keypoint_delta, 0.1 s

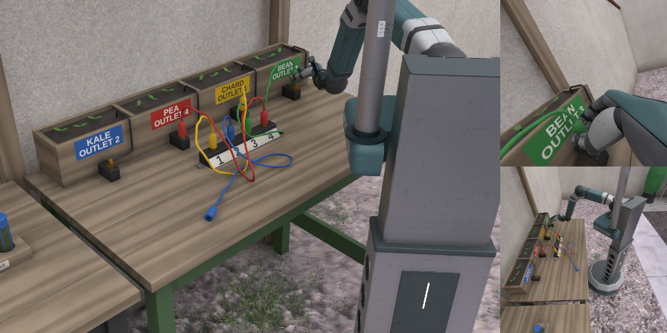R 165 841 1934, -78 38 49, 52 -2 85, 15, tips 14 31 124, 20 61 125, 2 61 124. Base. Camera 1783, 1 53 85, 100 -1 0

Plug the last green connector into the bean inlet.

R500498499508502513492503487t504542478i499474488m502482491 B500500500
